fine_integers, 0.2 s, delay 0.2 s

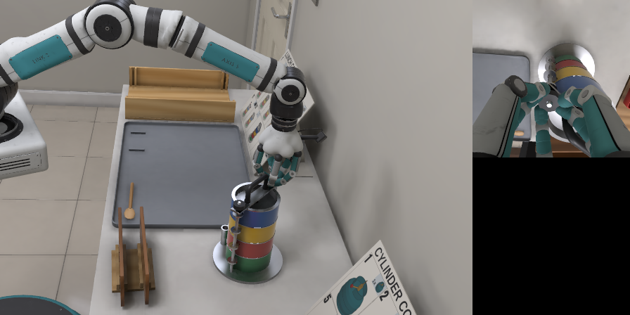R 648 -366 218, 0 0 -100, -96 -28 0, 21, tips 0 -16 145, 13 9 142, 2 18 144, -21 6 144, -9 -17 143. Base. Camera -69 -1286 997, 46 71 -53, 87 -49 9
64842,-36555,21820,-25133,18787,18,2142,0,-1633,14547,1280,932,14164,231,1783,14431,-2109,558,14424,-863,-1665,14331,0,0,0

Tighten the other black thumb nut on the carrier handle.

64632,-36339,22215,-24884,19114,41,2191,0,-1740,14650,1589,526,14376,333,1796,14540,-1911,877,14534,-1271,-1466,14538,-3,11,1
